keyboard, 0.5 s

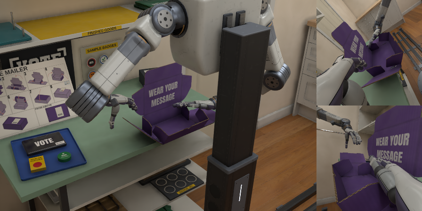R 159 908 1559, -49 63 -60, -83 -54 12, 30, tips 55 104 74, 27 144 97, 4 153 102, -18 145 97, -40 121 86. L -140 790 1375, 15 98 15, -64 21 -74, 96, tips 15 21 118, 21 -115 119, 4 -115 120, -13 -116 117, -27 -110 98. Base. Camera 1766, 0 47 88, 100 0 0

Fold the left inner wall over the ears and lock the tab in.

R> d9 f2 w7 x1 thumb 3 0 0 L> d63 r3 w27 k9 q17 j5
